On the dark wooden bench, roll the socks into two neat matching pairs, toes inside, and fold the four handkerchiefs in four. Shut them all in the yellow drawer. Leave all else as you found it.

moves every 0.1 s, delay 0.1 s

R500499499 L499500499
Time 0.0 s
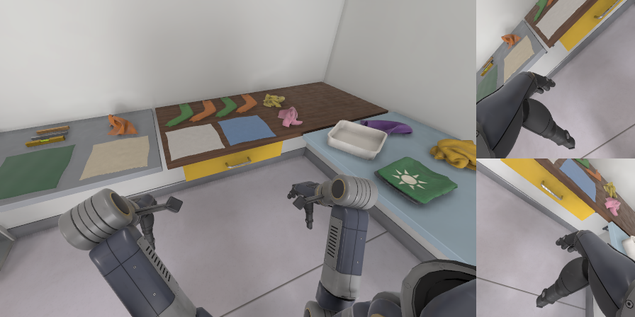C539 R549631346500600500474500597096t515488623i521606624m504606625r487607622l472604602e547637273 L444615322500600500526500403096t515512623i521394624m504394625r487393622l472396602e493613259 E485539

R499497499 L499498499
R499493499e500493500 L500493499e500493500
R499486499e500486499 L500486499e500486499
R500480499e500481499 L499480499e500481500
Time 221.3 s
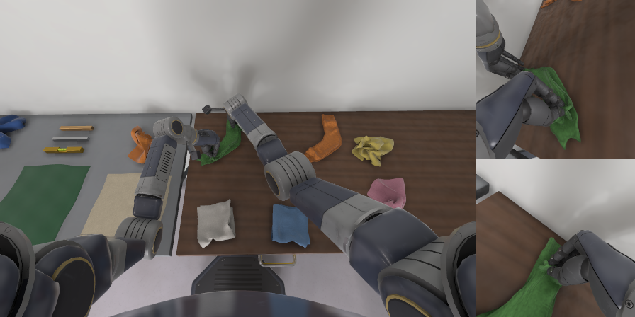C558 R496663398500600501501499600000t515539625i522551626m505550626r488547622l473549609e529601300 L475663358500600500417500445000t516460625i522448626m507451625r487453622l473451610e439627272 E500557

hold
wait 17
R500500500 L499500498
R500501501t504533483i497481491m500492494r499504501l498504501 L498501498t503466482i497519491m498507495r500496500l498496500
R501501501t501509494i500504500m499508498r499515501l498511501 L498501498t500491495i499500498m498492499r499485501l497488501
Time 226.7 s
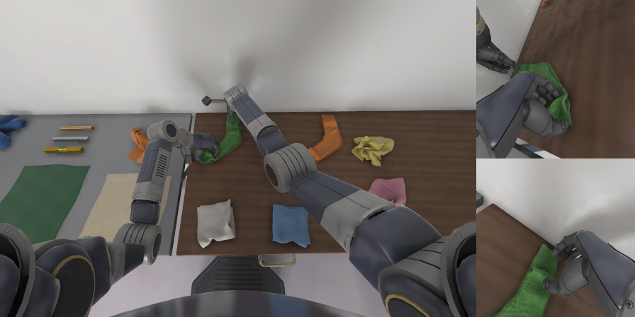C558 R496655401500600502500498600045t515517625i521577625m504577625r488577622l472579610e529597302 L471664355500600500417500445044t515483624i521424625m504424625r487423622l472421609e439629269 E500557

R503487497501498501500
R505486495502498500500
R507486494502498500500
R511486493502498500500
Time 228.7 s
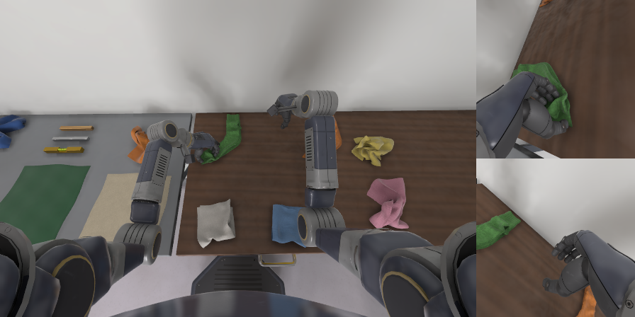C558 R543630372498599514484486598045t515517625i521577625m504577625r488577622l472579610e551626275 L471664356500600500417500445044t515483624i521424625m504424625r487423622l472421609e439629269 E500557

R523496486500498500500
R521496486
R520496487501499500500
R519496488
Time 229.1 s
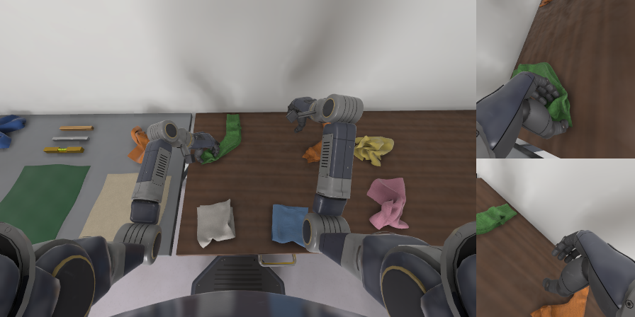C558 R552629366497599514481485597045t515517625i521577625m504577625r488577622l472579610e553627272 L471664356500600500417500445044t515483624i521424625m504424625r487423622l472421609e439629269 E500557

R517498488
R510498493500499500500
hold
R500499499500500500500
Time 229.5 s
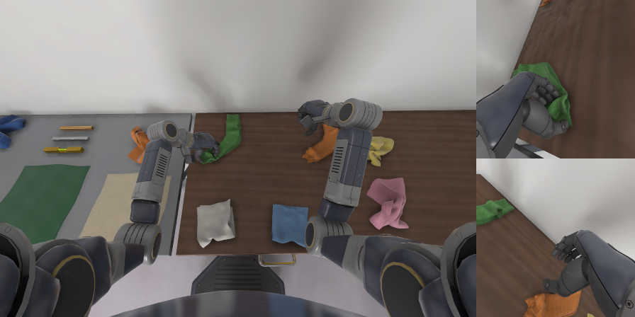C558 R558628362497599515480485597045t515517625i521577625m504577625r488577622l472579610e554628271 L471664356500600500417500445044t515483624i521424625m504424625r487423622l472421609e439629270 E500557

hold
hold
L501500500
L502500501
L502500501
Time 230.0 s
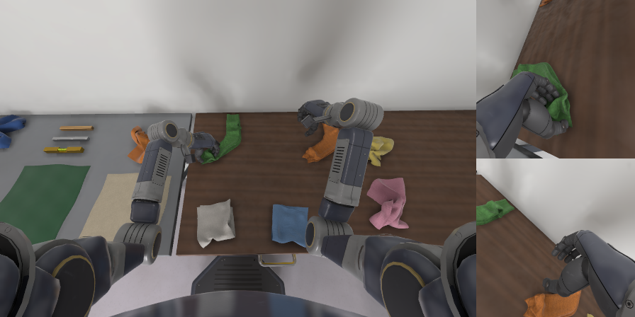C558 R558628362497599515481485597045t515517625i521577625m504577625r488577622l472579610e554628270 L471664356500600500417500445044t515483624i521424625m504424625r487423622l472421609e439628270 E500557

L502501501
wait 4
Lm500499500
L499500499
hold
Li501499501
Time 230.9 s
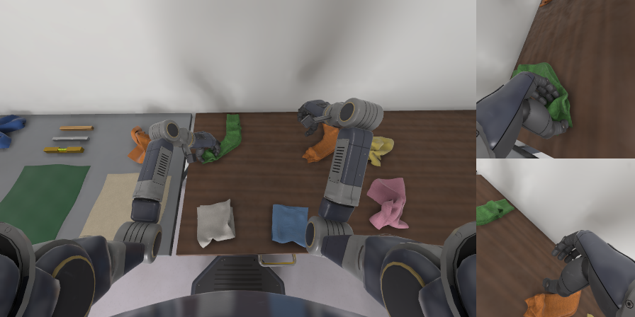C558 R558628362497599515481485597045t515517625i521577625m504577625r488577622l472579610e554628271 L472664357500600500417500445044t515483624i521424626m504424625r487423622l472421609e439628270 E500557

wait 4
L500501499
L500502499i499500500
hold
Li499499499m500499501
L500502499
hold
L500503499
Li501500500
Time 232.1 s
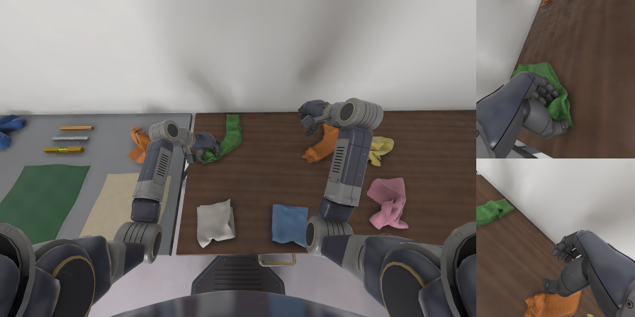C558 R558628362497599515481485597045t515517625i521577625m504577625r488577622l472579610e554628271 L472665357500600501417501445044t515483624i521424625m504424625r487423622l472421609e439628270 E500557

hold
hold
Li500499501
Lm500498501
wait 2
Lt500495500i500505500m500504500r500505500l500506500
L501503499m500505500
L502503500t500495500i500505500m500505500r500506500l500506500
L502503500t500496500i500506500m500505500r500506500l500506500
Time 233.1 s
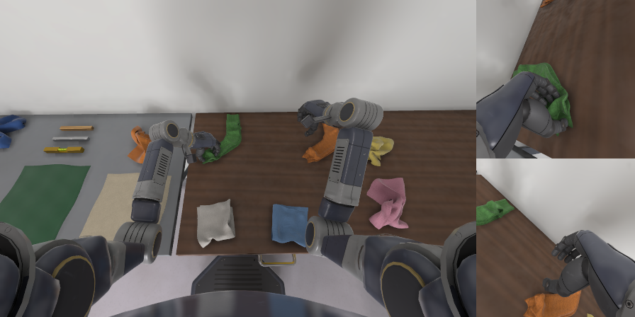C558 R558628363497599515481485597045t515517625i521577625m504577625r488577622l472579610e554628271 L472665357501600501417501445036t515479624i521427626m504428625r487428622l472427609e439628271 E500557

L501503500t500496500i500505500m500504500r500506500l500505500
L501502500t500496500i500506500m500504500r500506500l501505500
L502502500t500495500i500506500m500504501r500506500l501505500
L502503500t500495500i500506500m500504501r500506500l500505500
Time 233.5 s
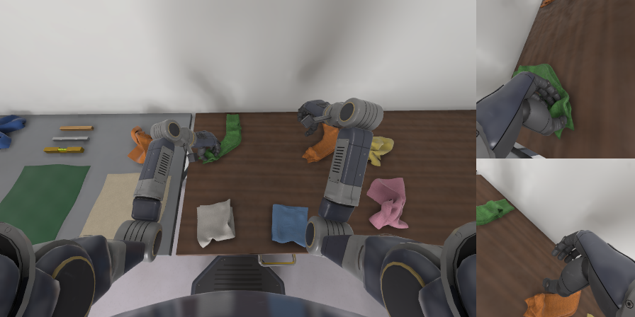C558 R558628363497599515481485597045t515517625i521577625m504577625r488577622l472579610e554628271 L473664358500600501417501445026t515474625i521433626m504433625r487435622l472433609e439628272 E500557

L502503500t500495500i500506500m500505500r500506500l500504500
L502503499t500495500i500506500m500505500r500506500l500504500
L501503499t500495500i500506500m500505500r500506500l500505500
L501503500t500495500i500507500m500505500r500506499
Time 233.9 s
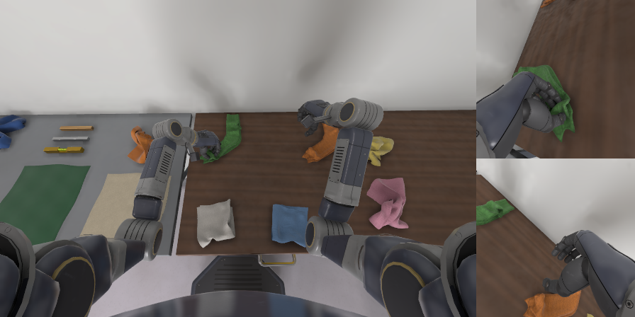C558 R558628363497599515481485597045t515517625i521577625m504577625r488577622l472579610e554628271 L474664359500600501417501445013t515468625i521440626m504440625r487443622l472439609e439628272 E500557

L502504500t500495500i500507500m500505500r500506499l500505500
L502504500t500495500i500507499m500505500r500506500l500505500
L501503499t500494499i500508498m500505500r500505500l500505500
L501503499t500493499i500507498m500505500r500504500l500505500
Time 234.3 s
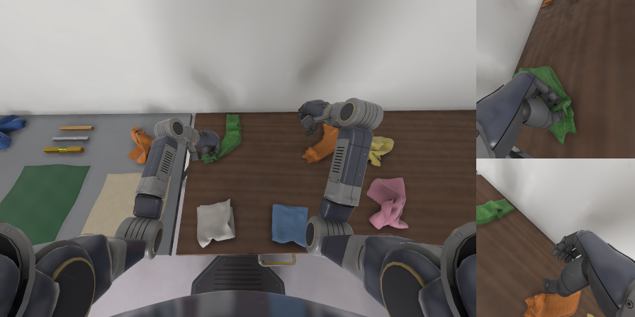C558 R558628363497599515481485597045t515517625i521577625m504577625r488577622l472579610e554628271 L475664359500600501417501445002t515464625i521447626m504446625r487450622l472445609e439627273 E500557

L501503499i500501499m500505500l500505500
Lt500497499i500501500m500505500
Lt500489497i499505499m500501499
Lt502474490i498513495m500505497
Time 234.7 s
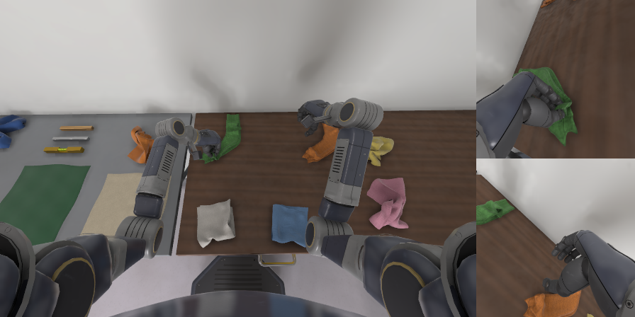C558 R558628362497599515481485597045t515517625i521577625m504577625r488577622l472579610e554628271 L476664360500600501417500445000t515464625i521448626m504450626r487453622l472451609e439627273 E500557

Lt505460480i498520490m501509494
Lt506457476i498523488m501511494
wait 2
Lt506458476
Li497524488
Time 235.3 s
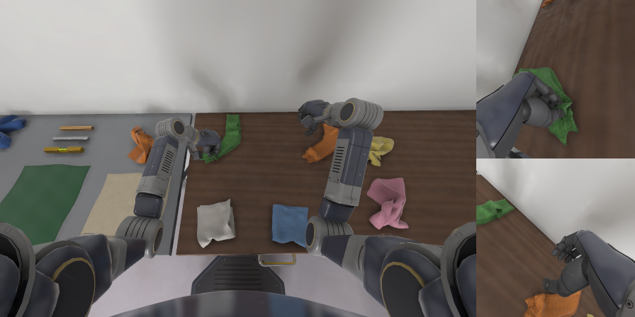C558 R558628363497599515481485597045t515517625i521577625m504577625r488577622l472579610e554628271 L476664360500600501417500445000t515462625i521448626m504449625r487453622l472451609e439627273 E500557

hold
L500502498
L500500498
L500498499
L500496499
L500494499
L500492499
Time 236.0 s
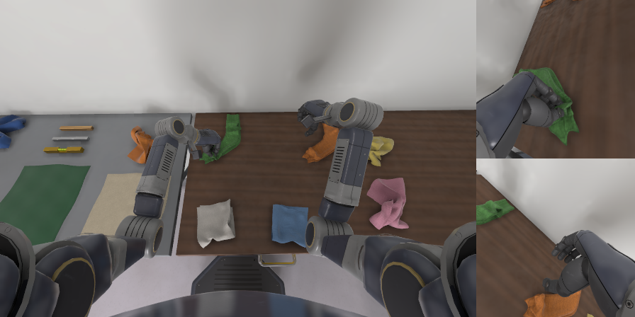C558 R558628362497599515481485597045t515517625i521577625m504577625r488577622l472579610e554628270 L476663359500600500417500445000t515462625i522448626m504449625r487453622l472451609e439627273 E500557

L500490499
L500490499
L500489499
L500488499
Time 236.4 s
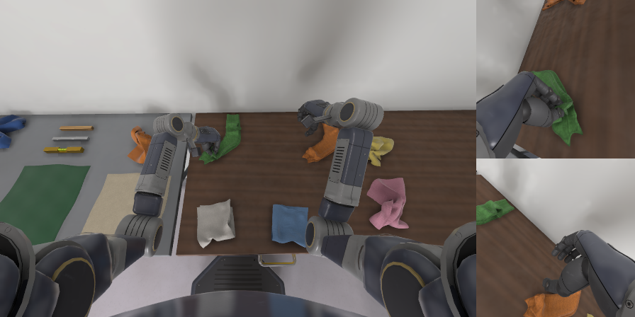C558 R558628362497599515481485597045t515517625i521577625m504577625r488577622l472579610e554628270 L476659359500600500417500445000t515462625i522448626m504449625r487453622l472451609e439627274 E500557

L500487499
L500486499
L500484500
L500484499500499500500
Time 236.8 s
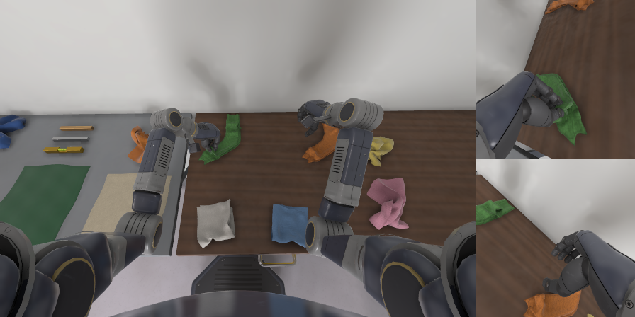C558 R558628362497599515481485597045t515517625i521577625m504577625r488577622l472579610e554628270 L476653359500600500417500445000t515462625i522448626m504449625r487453622l472451609e439626276 E500557

L501484500500498500500
L503483502500497500500
L505483504500496500500
L507484506499495500500
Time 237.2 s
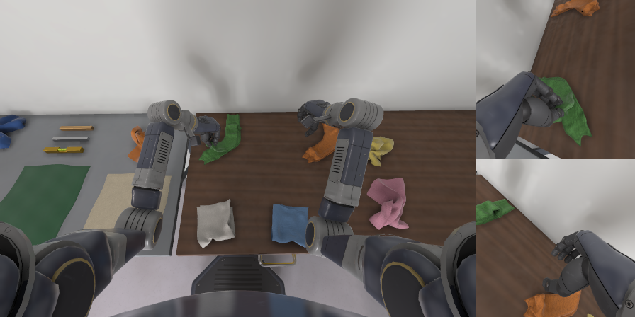C558 R558628362497599515481485597045t515517625i521577625m504577625r488577622l472579610e554628270 L477646360500600500419500441000t515462625i522448626m504449625r487453622l472451609e439625279 E500557

L508484508500495500500
L510485509500496500500
L510486509500497500500
L510487508500497500500
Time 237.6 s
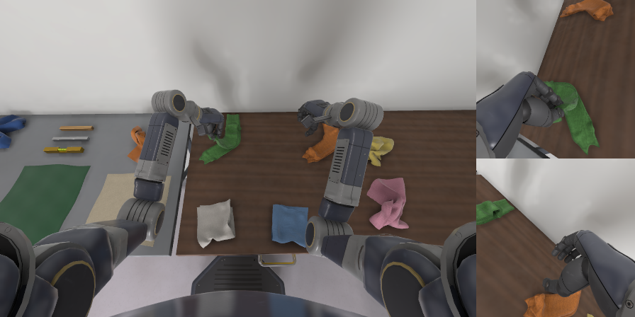C558 R558628362497599515481485597045t515517625i521577625m504577625r488577622l472579610e554628270 L481639364500600499423500436000t515462625i522448626m504449625r487453622l472451609e440622284 E500557

L509488508500497500500
L508489508500497499500
L508490507501497499500
L507491506501498500500
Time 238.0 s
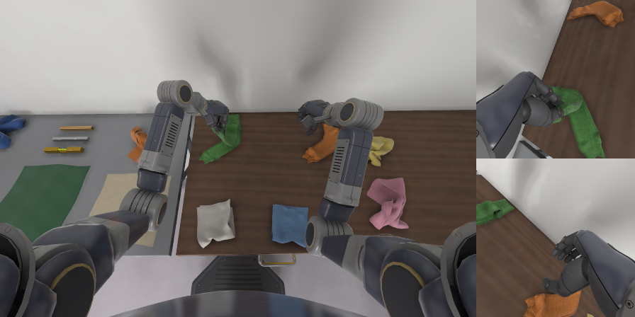C558 R558628362497599515481485597045t515517625i521577625m504577625r488577622l472579610e554628270 L485635368501600500426500433000t515462625i522448626m504449625r487453622l472451609e442619288 E500557

L507492505500498500500
L506492505500498500500
L504494503
hold
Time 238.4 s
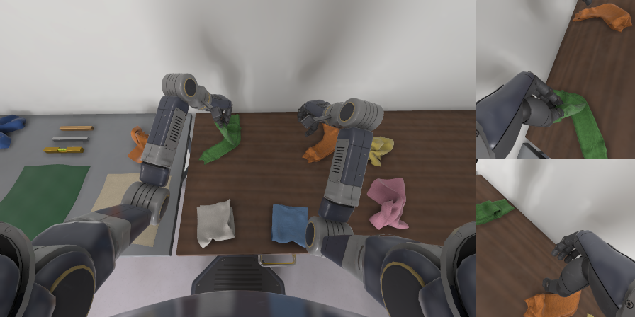C558 R558628362497599515481485597045t515517625i521577625m504577625r488577622l472579610e554628270 L488632371500600500428500431000t515461625i522448626m504449625r487453622l472451609e443617291 E500557

L500499499
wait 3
L497503497
L495506494500501500500
L494507493500502500500
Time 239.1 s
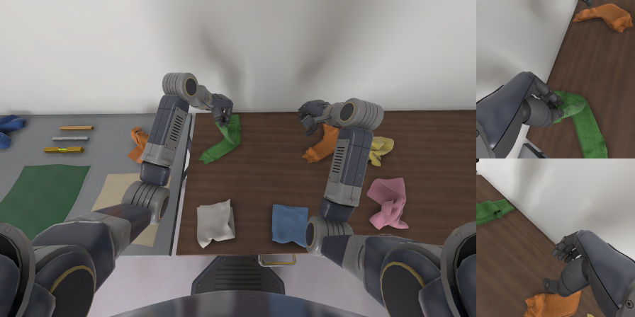C558 R558628362497599515481485597045t515517625i521577625m504577625r488577622l472579610e554628270 L487633370500600500427500431000t515461625i522448626m504449625r487453622l472451609e443618290 E500557

L493507493500502500500
L493508492500502500500
L493510491500503500500
L492511491501503499500
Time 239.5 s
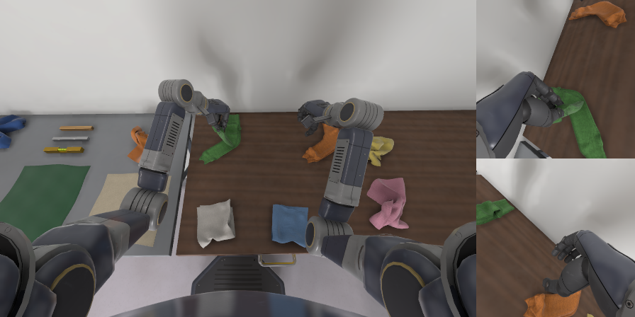C558 R558628362497599515481485597045t515517625i521577625m504577625r488577622l472579610e554628270 L484636367500600500425500434000t515461625i522448626m504449625r487453622l472451609e441620286 E500557

L491512491501503499500
L490513490500504500500
L490514489500504500500
L490514489500504500500
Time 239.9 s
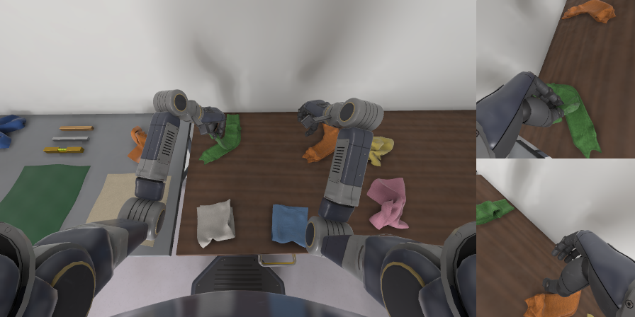C558 R558628362497599515481485597045t515517625i521577625m504577625r488577622l472579610e554628270 L480642363501600501422501438000t515461625i522448626m504449625r487453622l472451609e440623281 E500557

L491515490501504500500
L492515491501505499500
L492515493501505499500
L492515494
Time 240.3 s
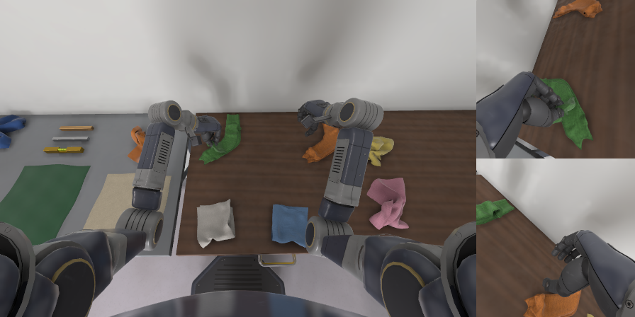C558 R558628362497599515481485597045t515517625i521577625m504577625r488577622l472579610e554628270 L477649360502600502418503443000t515461625i522448626m504449625r487453622l472451609e439626276 E500557

L493514494500501500500
L494514495
L495513496
L496512496
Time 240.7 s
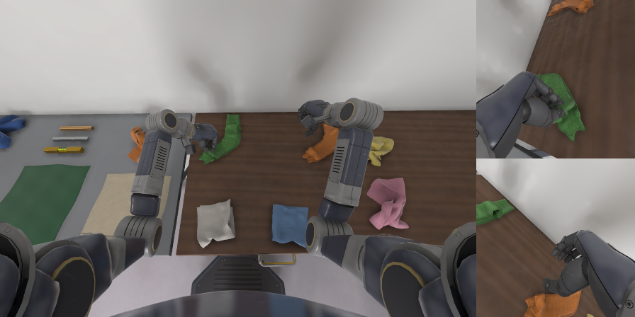C558 R558628362497599515481485597045t515517625i521577625m504577625r488577622l472579610e554628270 L474655358502600502417503445000t515461625i522448626m504449625r487453622l472451609e439628272 E500557

L497510496
L498508497
L499507498
L499505499
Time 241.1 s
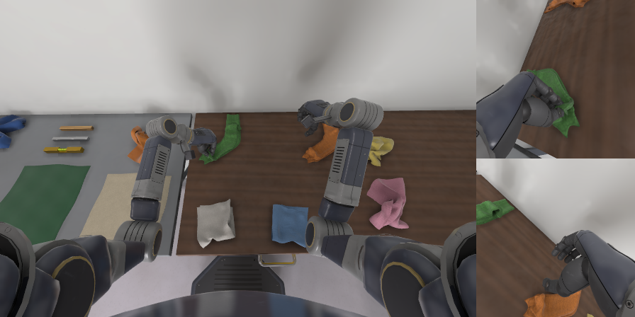C558 R558628362497599515481485597045t515517625i521577625m504577625r488577622l472579610e554628270 L473660357502600502417503445000t515461625i522448626m504449625r487453622l472451609e439628270 E500557

L500504499
L500504499
L500503499
L500502500
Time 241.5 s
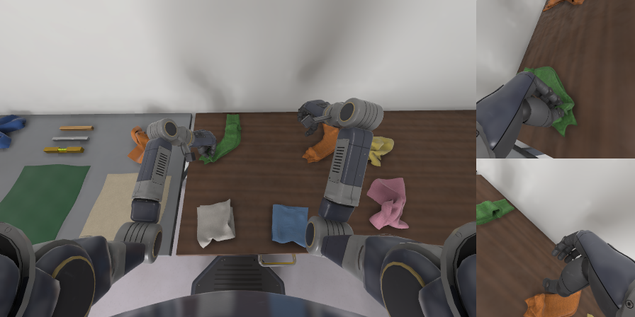C558 R558628362497599515481485597045t515517625i521577625m504577625r488577622l472579610e554628270 L472662357502600502417503445000t515461625i522448626m504449625r487453622l472451609e439628270 E500557

L500502499
hold
hold
hold
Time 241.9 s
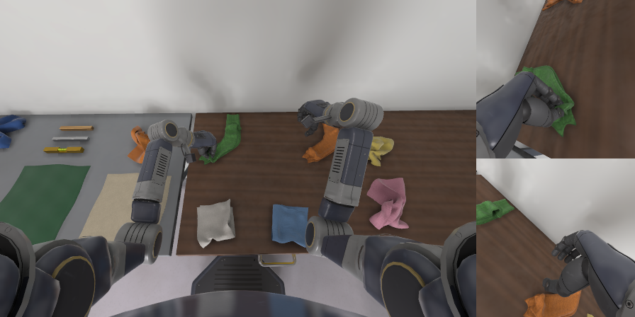C558 R558628362497599515481485597045t515517625i521577625m504577625r488577622l472579610e554628270 L472663357502600502417503445000t515461625i522448626m504449625r487453622l472451609e439629270 E500557

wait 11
L500500499t505461478i497522489m500510494r500499500l500499500
L499501499t503479490i499507496m500498498r500491501l498491502
Lt501507499i499486500m501484501r499481501l499477501
L499501499t500522500i499480500m500476501r499476500l500475500
Lt500527501i499477499m501479500r501483500l502483499
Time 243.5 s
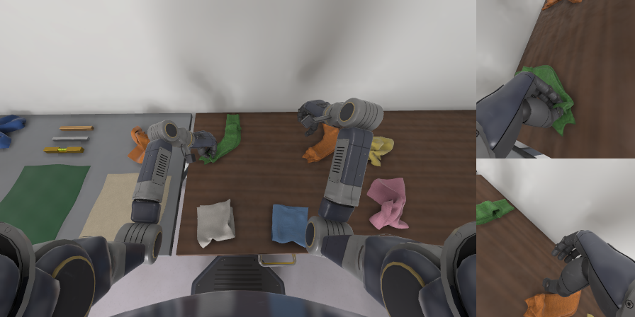C558 R558628362497599515481485597045t515517625i521577625m504577625r488577622l472579610e554628270 L472663357502600502417503445006t515461623i521441626m504439625r487439623l470435611e439629270 E500557

L499500498t500518501i500486499r501490499l501491499
Lt500506500i500495499m501496500r501494499l501496499
hold
L499499499t500499500r500498500
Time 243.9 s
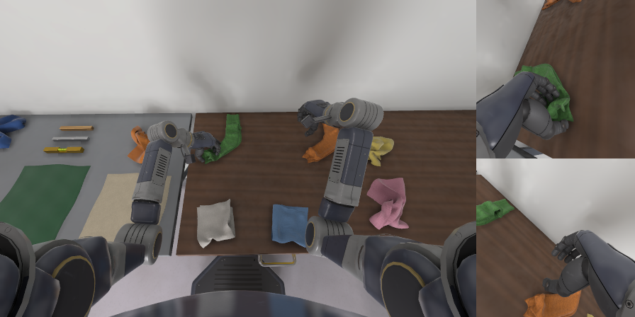C558 R558628362497599515481485597045t515517625i521577625m504577625r488577622l472579610e554628270 L472664357502600502417503445045t515484624i521423625m504423625r487424621l472422609e439629269 E500557

hold
L499500498
hold
L499499499
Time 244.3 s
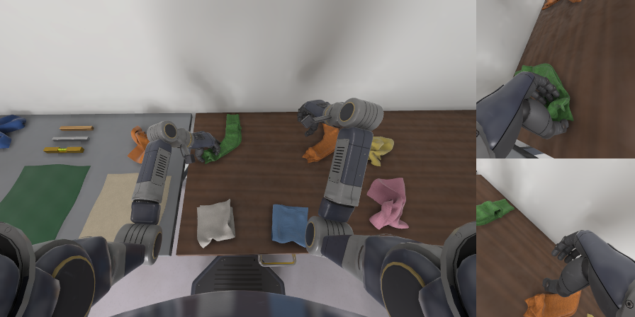C558 R558628362497599515481485597045t515517625i521577625m504577625r488577622l472579610e554628270 L472664356502600502417503445045t515483624i521423625m504423625r487423622l472422609e439629269 E500557

L499499499
hold
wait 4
L500497499
L500495499501500499500
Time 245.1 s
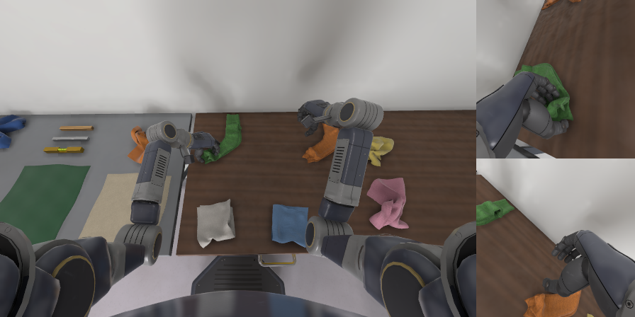C558 R558628362497599515481485597045t515517625i521577625m504577625r488577622l472579610e554628270 L471663356502600502417503445045t515483624i521423625m504423625r487423622l472422609e439629269 E500557

L501494500501500498500
L502494501501500498500
L503494502502500498500
L504496503502500498500
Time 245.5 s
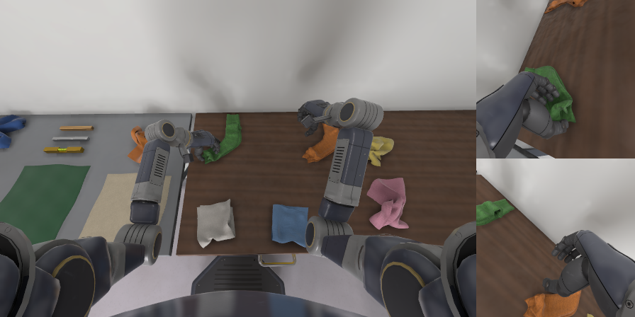C558 R558628362497599515481485597045t515517625i521577625m504577625r488577622l472579610e554628270 L472661357505600504417507445045t515483624i521423625m504423625r487423622l472422609e439629269 E500557

L506499505
L508500507
L508500507
L507501505
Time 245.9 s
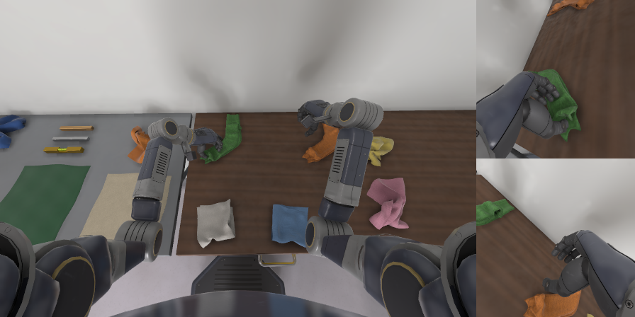C558 R558628362497599515481485597045t515517625i521577625m504577625r488577622l472579610e554628271 L475661360506600504417508445045t515483624i521423625m504423625r487423622l472422609e439628272 E500557

L504503502
L501503500
L500503499
L500504499
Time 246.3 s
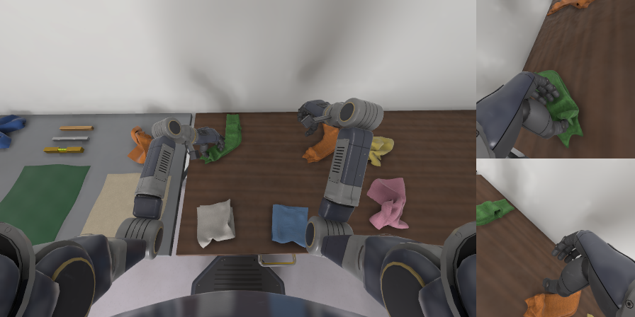C558 R558628362497599515481485597045t515517625i521577625m504577625r488577622l472579610e554628270 L476663361506600504417508445045t515483624i521423625m504423625r487423622l472422609e439628272 E500557

L500504499
L500503499
hold
hold
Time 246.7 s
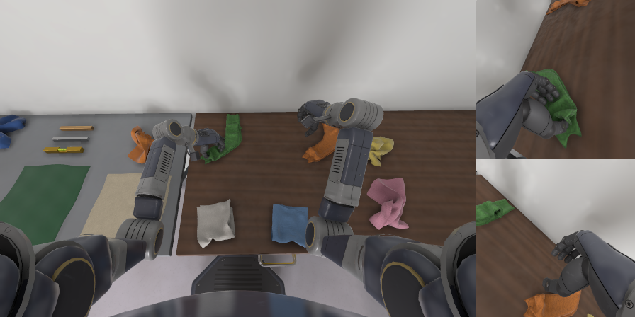C558 R558628362497599515481485597045t515517625i521577625m504577625r488577622l472579610e554628270 L476664361506600504417508445045t515483624i521423625m504423625r487423622l472422609e440628272 E500557

hold
L500501499
hold
L500501499
L500502499
hold
L500503499
hold
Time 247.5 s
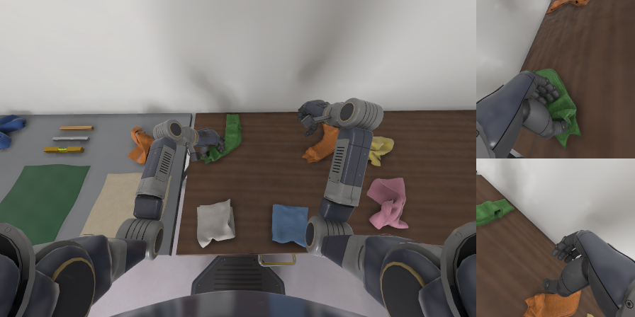C558 R558628363497599515481485597045t515517625i521577625m504577625r488577622l472579610e554628271 L476664361506600504417507445045t515483624i521423625m504423625r487423622l472422609e440628272 E500557

L500502499
hold
hold
hold
Lt499499500
hold
hold
hold
hold
hold
Lt500499501
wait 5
L500503499t500493499i500504500m500505500r500505500l500506500
L500503500
L501503500i500504500m500505500r500505500l500506500
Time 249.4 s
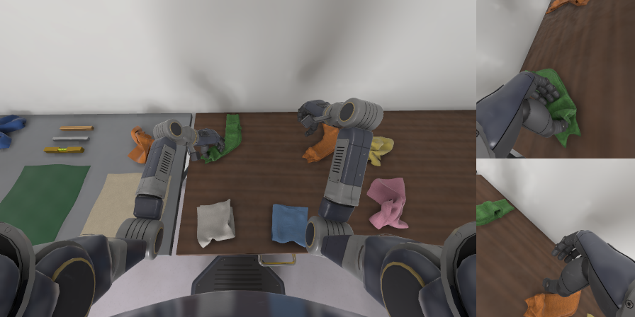C558 R558628363497599515481485597045t515517625i521577625m504577625r488577622l472579610e554628271 L476664361506600504417507445038t515479624i521426625m504427625r487427622l472426609e440628273 E500557

L502502500t500496500i500504500m500505500r500505500l500506500
L502502500t500497500i500504500m500505500r500505500l500505500
L502502500t500496500i500504500m500505500r500505500l501505500
L502503500t500496500i500504500m500505500r500505500l501505500
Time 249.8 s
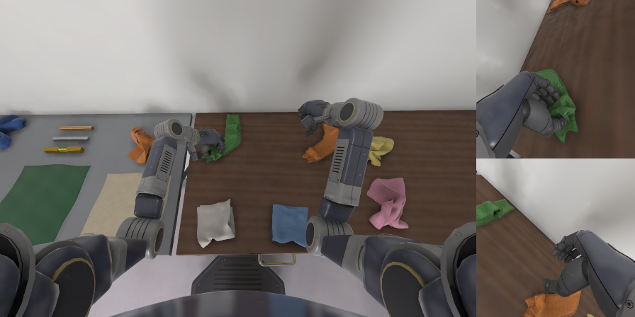C558 R558628363497599515481485597045t515517625i521577625m504577625r488577622l472579610e554628271 L477664362506600504417507445029t515476624i521431625m504433625r487433622l472433609e440627273 E500557

Lt500496500i500504500m500505500r500505500l500505500
L501503500t501496500i500504500m500505500r500505500l500505500
L502502500t501495500i500504500m500505500r500505500l500505500
Lt501495500i500504500m500505500r500505500l500505500
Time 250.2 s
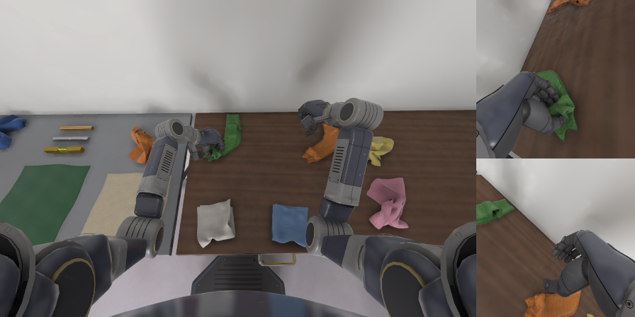C558 R558628363497599515481485597045t515517625i521577625m504577625r488577622l472579610e554628271 L478664362506600505417508445020t515472624i521436625m504438626r487439622l472439609e440627274 E500557

L501502500t500495500i500504500m500506500r500505500l500505500
L501503500t500495500i500504500m500506500r500505500l500505500
L501503499t500495500i500504500m500506500r500505500l500505500
L501503499t500494500i500504501m500506500r500505500l500505500
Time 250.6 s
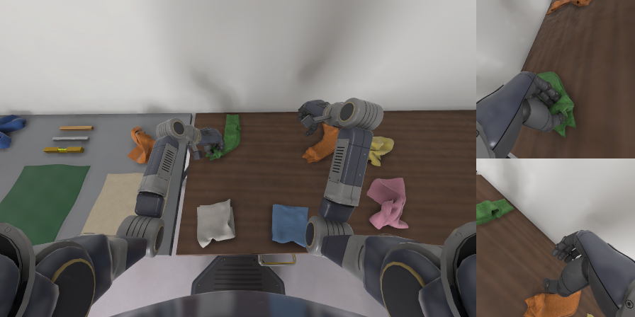C558 R558628362497599515481485597045t515517625i521577625m504577625r488577622l472579610e554628271 L479664363506600505417508445010t514468625i521440625m504445626r487446622l472446609e440627274 E500557

L501503499t501494499i500504500m500506499r500505500l500505500
L501504499t501492499i500506499m500502499r500506500
Lt501497499i500507499
hold
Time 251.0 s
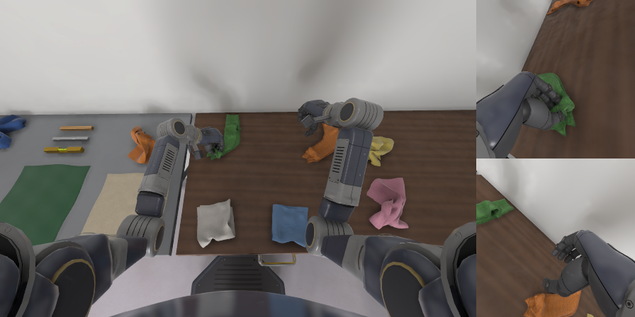C558 R558628363497599515481485597045t515517625i521577625m504577625r488577622l472579610e554628271 L479664363506600505417508445006t514467625i521444626m504447626r487452622l472451609e440627274 E500557

Li500507499
Lt501488497i499505498m500502499r500499500
Lt503473490i499513494m500506497
L499503498t505460481i498520490m501510495
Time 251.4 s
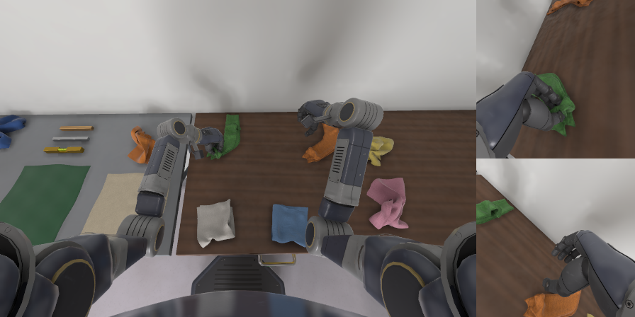C558 R558628363497599515481485597045t515517625i521577625m504577625r488577622l472579610e554628271 L479664363506600505417508445004t514465625i521446626m504447625r487452622l472451609e440627274 E500557

Lt506458478i498522489m501511494
Lm501512494r500501500
hold
Li498523489
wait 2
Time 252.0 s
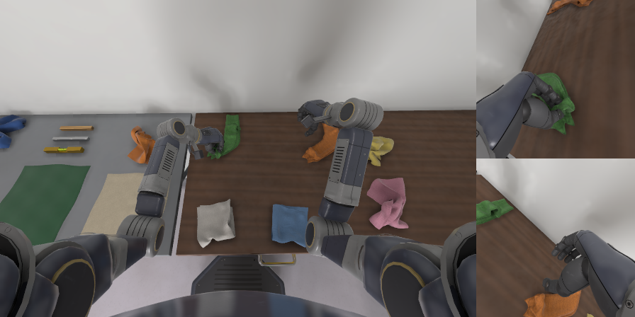C558 R558628363497599515481485597045t515517625i521577625m504577625r488577622l472579610e554628271 L479664363507600505417508445002t514463624i521445626m506446626r487452622l472451609e440627274 E500557

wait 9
L500501498
L500499498
L500496498t506460478
L500494499m499513493
L499492499
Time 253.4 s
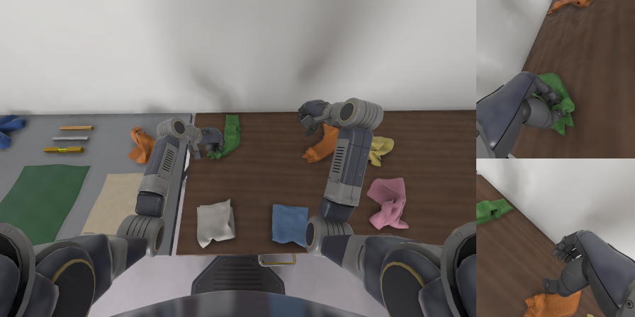C558 R558628362497599515481485597045t515517625i521577625m504577625r488577622l472579610e554628270 L479663363506600504417508445002t514463624i520445626m506446626r487452622l472451609e440627274 E500557

L499491499
L500489499
L500488499
L500487499
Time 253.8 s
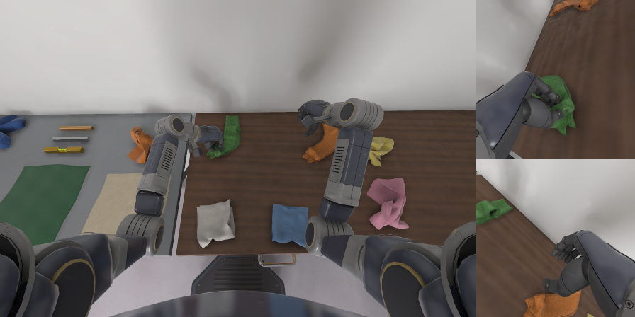C558 R558628362497599515481485597045t515517625i521577625m504577625r488577622l472579610e554628270 L479660362506600504417508445002t514463624i520445626m505446626r487452622l472451609e440627275 E500557

L500486500
L500484499
L500483499
L500483500499499500500
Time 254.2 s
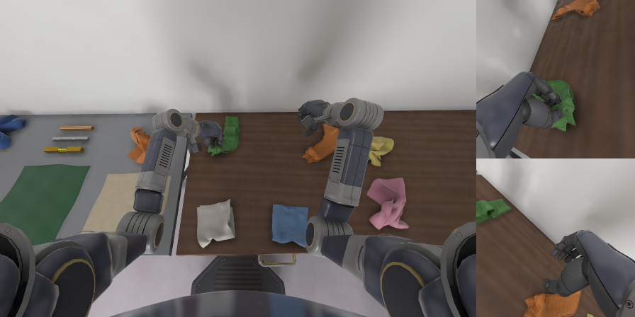C558 R558628362497599515481485597045t515517625i521577625m504577625r488577622l472579610e554628270 L479653362506600505417508445002t514463624i520445626m505446626r487452622l472451609e440626276 E500557

L501482501499497500500
L504482503500496501500
L506482505500496501500
L509482506499496500500
